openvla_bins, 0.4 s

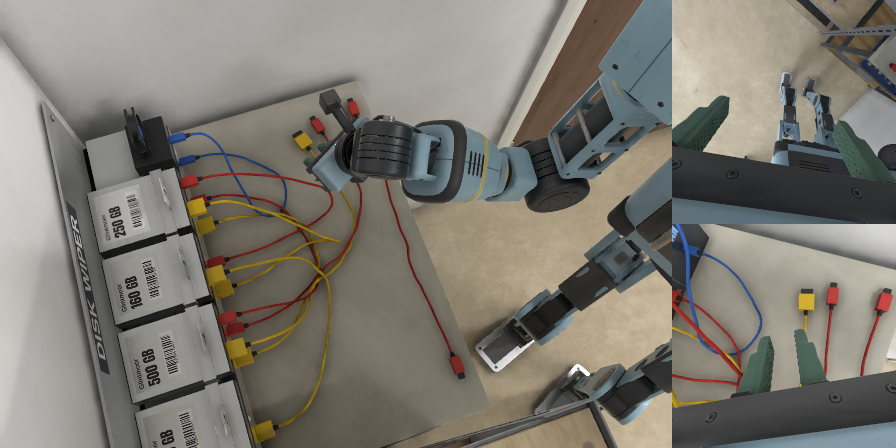R -28 -108 1046, -45 -5 89, 64 -72 27, 24. L 473 299 576, 0 35 94, -66 -71 27, 110. Camera 1030, 0 -36 -93

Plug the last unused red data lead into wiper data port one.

167 72 178 128 159 211 55 128 128 128 128 128 128 255
